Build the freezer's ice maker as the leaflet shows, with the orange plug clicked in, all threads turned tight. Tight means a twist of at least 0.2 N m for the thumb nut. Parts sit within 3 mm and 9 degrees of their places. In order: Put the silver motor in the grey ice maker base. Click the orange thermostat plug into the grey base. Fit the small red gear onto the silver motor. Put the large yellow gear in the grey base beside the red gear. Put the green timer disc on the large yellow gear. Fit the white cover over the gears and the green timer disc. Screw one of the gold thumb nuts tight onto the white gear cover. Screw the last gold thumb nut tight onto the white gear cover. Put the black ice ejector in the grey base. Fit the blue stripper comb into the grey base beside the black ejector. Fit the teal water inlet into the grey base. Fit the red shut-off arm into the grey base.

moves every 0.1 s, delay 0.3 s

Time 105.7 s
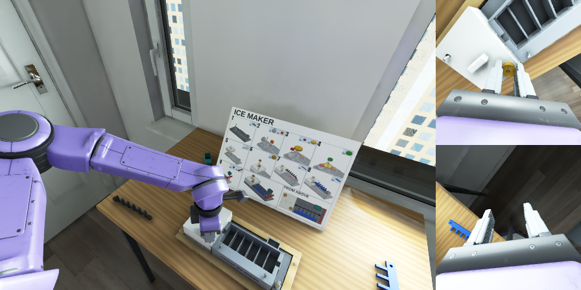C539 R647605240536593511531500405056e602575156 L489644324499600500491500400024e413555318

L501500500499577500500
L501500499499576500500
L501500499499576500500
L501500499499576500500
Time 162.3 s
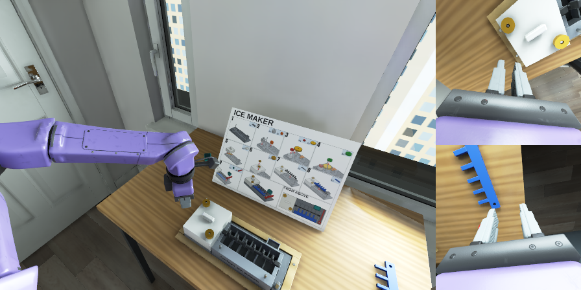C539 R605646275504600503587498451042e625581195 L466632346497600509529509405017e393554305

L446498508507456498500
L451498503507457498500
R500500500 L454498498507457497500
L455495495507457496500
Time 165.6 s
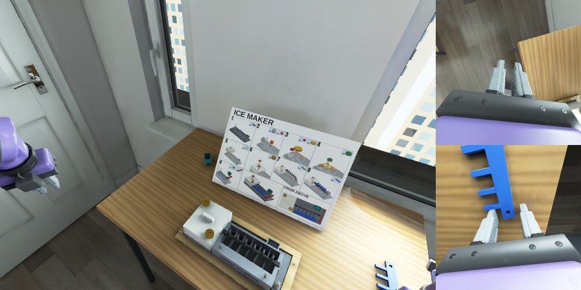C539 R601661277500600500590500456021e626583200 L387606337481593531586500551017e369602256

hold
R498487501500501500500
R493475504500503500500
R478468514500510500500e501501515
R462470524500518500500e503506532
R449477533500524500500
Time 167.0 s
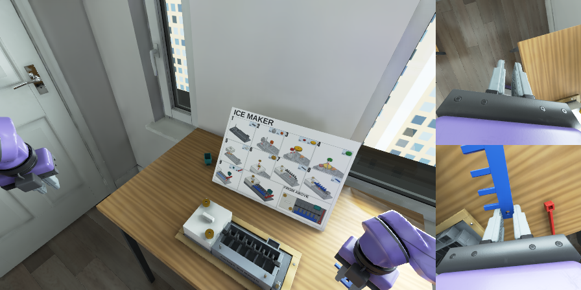C539 R568645296501600500553500415021e622588233 L387606337481593531586500551017e369602256

R430488513500531500500
R430488513500531500500
R430488513501531501500
R431487516501531501500
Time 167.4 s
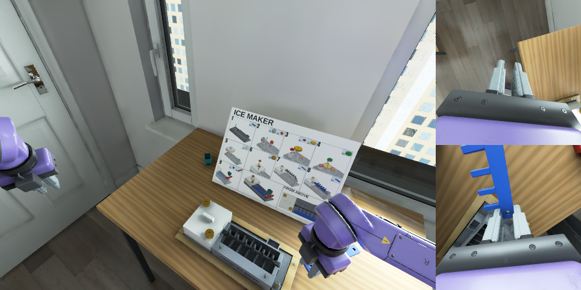C539 R546641302501600500522499403021e612592252 L387607337481593531586500551017e369602256

R432487518501531501500
R433487521500531500500
R433489523500531500500
R434493524500531500500
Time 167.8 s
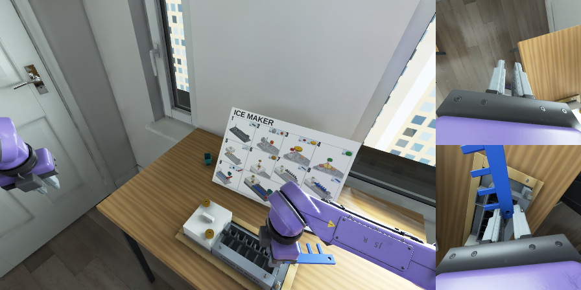C539 R524638307500600500488500401021e597594267 L387607337481593531586500551017e369602256

R438500523501529500500
R454512517501522501500
R472522510501513501500
R489521505
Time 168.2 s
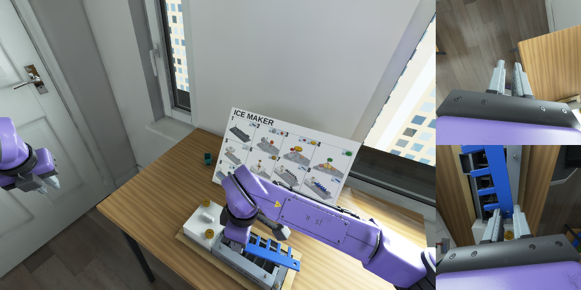C539 R503635315501600499456500410021e577595278 L387607337481593531586500551017e369602256

hold
hold
hold
hold
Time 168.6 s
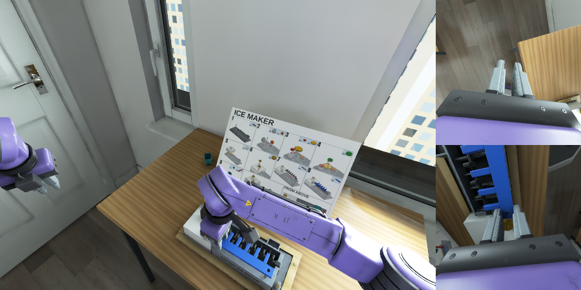C539 R496641317500600500446500416021e569599279 L387607337481593531586500551017e369602256

R500506500
R501512501500501500500
R501517501
R501518501
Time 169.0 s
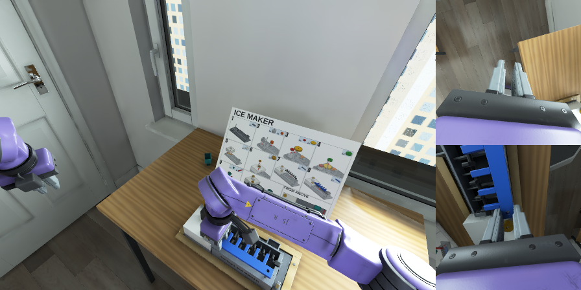C539 R496641317500600500446500416021e570599279 L387607337481593531586500551017e369602256

R500518500
R500516500
R500512500
hold
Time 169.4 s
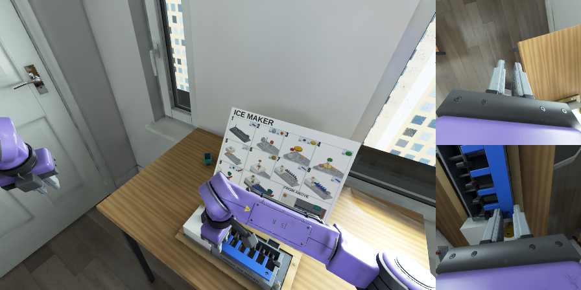C539 R496647318500600500445500416021e569602278 L387607337481593531586500551017e369602256

hold
hold
R500501500500500500510
R500501500500500500506
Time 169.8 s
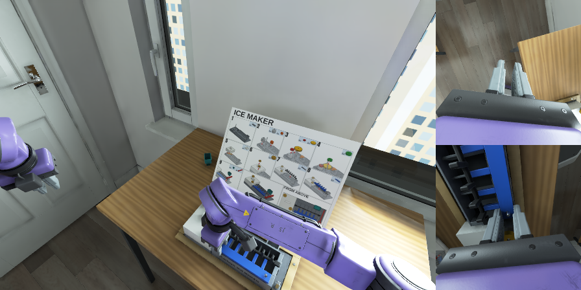C539 R496649318500600500445500416021e569604277 L387607337481593531586500551017e369602256

hold
hold
R501492499 L507499503500502500500
R501477499 L521499509500506500500
R511464496500498499500 L538499516500512500500
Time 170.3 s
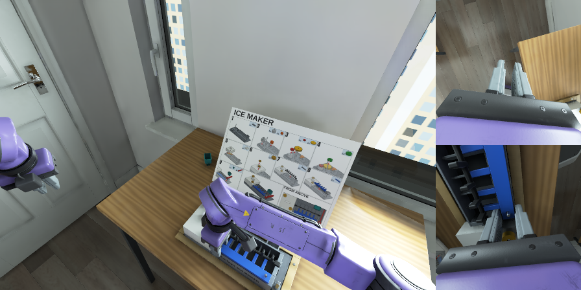C539 R496650318500600500445500416027e569604277 L387607337481593531586500551017e369602256

R529458490500495498500 L555500522500517500500
R548462484500492497500 L565500524500520500500
R562470478501489496500 L572499524500522500500
R569477476501488495500 L575498521501523500500
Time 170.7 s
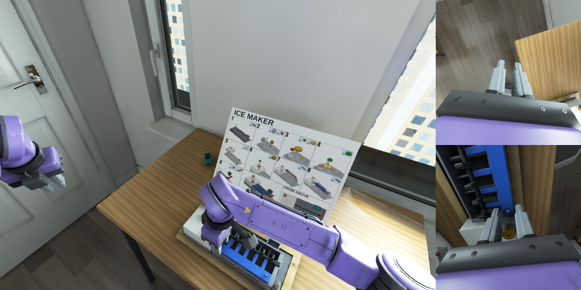C539 R498643317501600500446500416027e572599278 L394607340484593532589500545017e370600262

R572482474501487494500 L575498517501523500500
R572484475500488494500 L576499512501523499500
R573485475500488494500 L576499507500523499500
R573486476500488494500 L578500502500523499500
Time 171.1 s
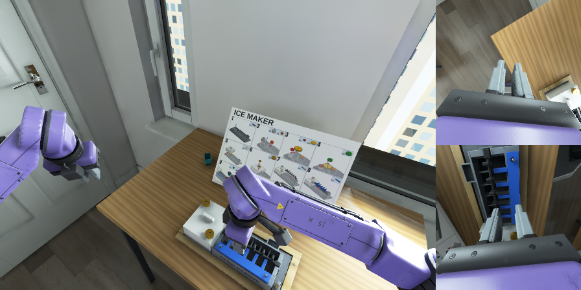C539 R516633311504600502456504410027e590592272 L416606348491593535597501523017e370592275

R574486476500488494500 L578499497500524499500e516440531
R574487476500489494500 L578500493500524499500e522440530
R574486477499489495500 L577500489500524498500
R574487478499490495500 L572500487501522498500
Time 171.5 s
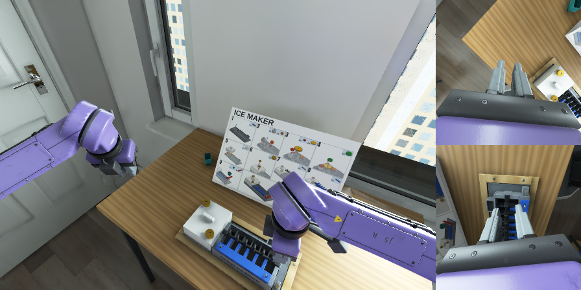C539 R539628303510599504468507405027e608586259 L440606350499593536600501499017e374574286

R575487479499490495500 L562500487501518498500
R575488479499490494500 L545500490500514498500
R575488479499490494500 L527500494500508499500
R574487478499490494500
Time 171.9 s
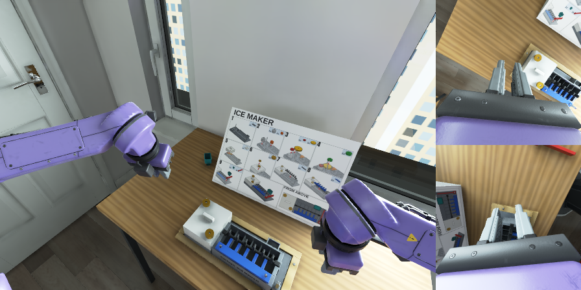C539 R561624296514599505480508402027e620580240 L463606347508593536597501474017e382558295

R573487476499490494500
R571486472499489494500
R570487468499489494500
R568487464498489494500
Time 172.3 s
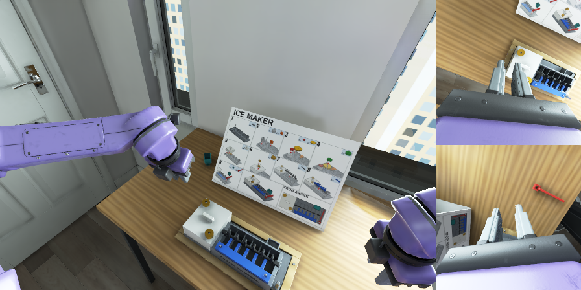C539 R585620289519598506491508401027e626576218 L472606345512593535594501466017e386555298

R566486460498489494500
R563486456498489494500
R560486452498489494500e480507435
R557486448498489494500e475506436
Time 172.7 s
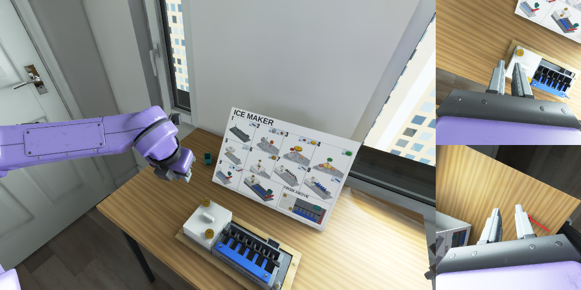C539 R606616280524597508503507400027e625577196 L472606345512593535594500466017e386555298

R555485445498490493500e470505438
R553486443497490493500e467504442
R552486443497490493500
R548487447497490494500
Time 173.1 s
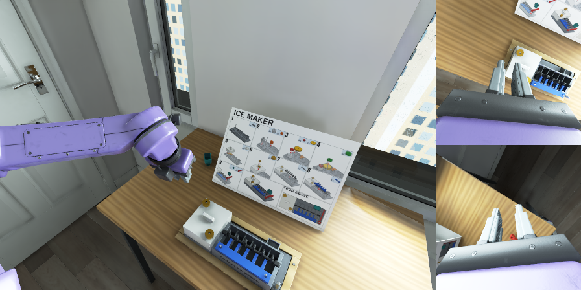C539 R625612265528595510516505401027e618580176 L472607345513593535594500466017e386555298

R541488454498491495500
R529492467498494496500
R517495481
hold
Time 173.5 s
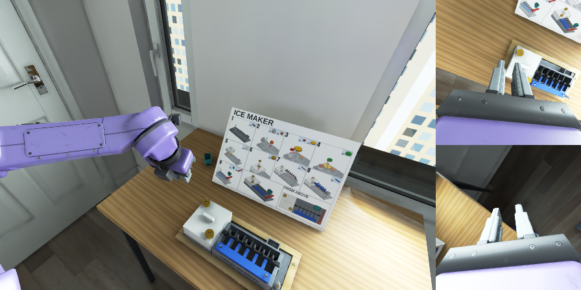C539 R641607247533594511527502404027e607581161 L472606345513593535594500466017e386555298

R502499498
hold
R500500499500500500500
B500500499
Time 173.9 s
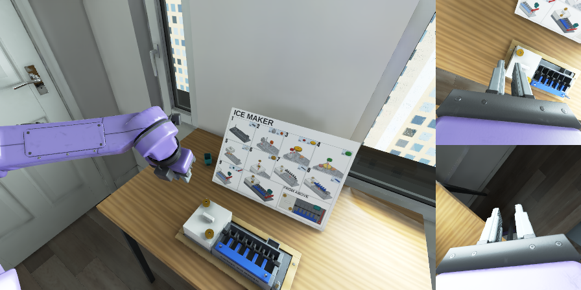C539 R646606241535593511531500405027e604581158 L472606345512593535594500466017e386555298

R500500500 B500500491
B500500476
R501500499 B500500456
L502499499 B501500441
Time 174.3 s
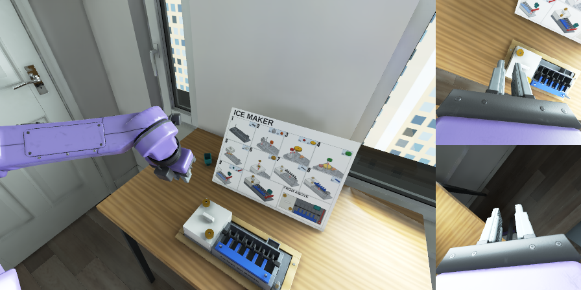C539 R646606240535593511531500405027e604581158 L472606345513593535594500466017e386555298

L502499499 B501500431
R501500498 L502499500500501500500 B501500427
B500500427
L500500500 B501500433
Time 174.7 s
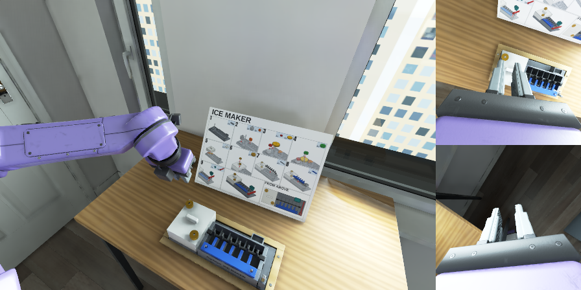C539 R647606240535593511531500405027e604581158 L472606345513593535594500466017e386555298

B501500444
R499500501 B500500460
L499501500 B500500478
R498500502
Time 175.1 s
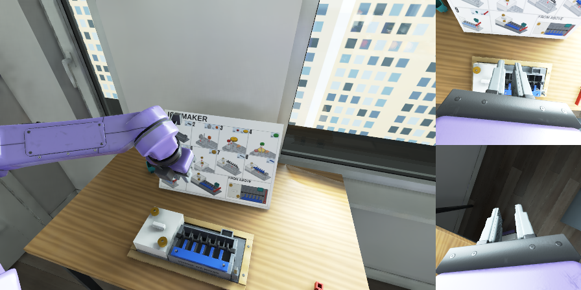C539 R647605240535593511531500405027e604581158 L472606345513593535594500465017e386555298

L497500499500499500500
R499500502
hold
hold
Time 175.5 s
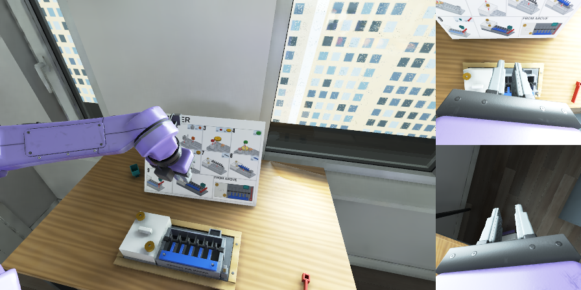C539 R647606240535593511531500405027e604581158 L472606345513593535594500465017e386555298

hold
hold
L498501502
L488503510500502501500
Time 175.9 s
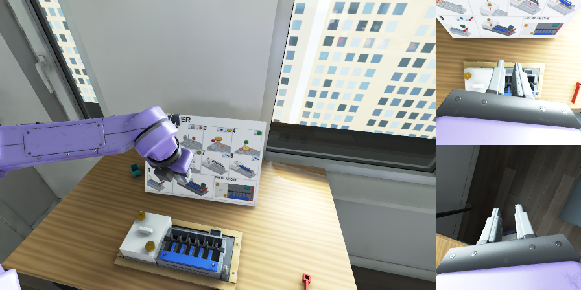C539 R646606241535593511531500405027e604581158 L472606345512593535594500466017e386555298

L476506520500504503500
L462510533501506504500
L451513541501507505500
L445515546501508506500
L442516547500509506540
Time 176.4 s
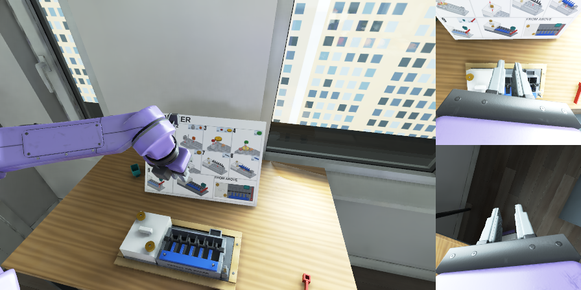C539 R646606241535593511531500405027e604581158 L468607348512593535593502463017e383558297

L440516545500511506540
L439517542499513506526
L436517538497515505500
L435518534496517503500
